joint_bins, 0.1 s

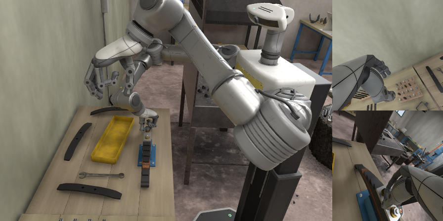R joints 71 55 -91 95 -78 97 27, 459 -253 149, 0 1 -100, -91 -42 -1, 2, tips 18 38 122, 19 65 123, 7 47 70, -11 45 61. L joints 96 70 -51 111 85 -97 62, 621 234 623, 0 0 -100, -100 0 0, 49, tips 13 -18 134, 25 -83 135, 6 -83 135, -11 -44 71. Torso joints 815. Base. Camera 623 850 939, -19 -83 -52, -98 19 5

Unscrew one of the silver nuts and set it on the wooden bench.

136 125 121 141 110 130 103 0 128 129 127 128 128 128 128 128 128 128 128 128 129 128 128 127 128 128 128 121 128 128 128 128 128 128 128 128 128 128 128 128 127 128 128 128
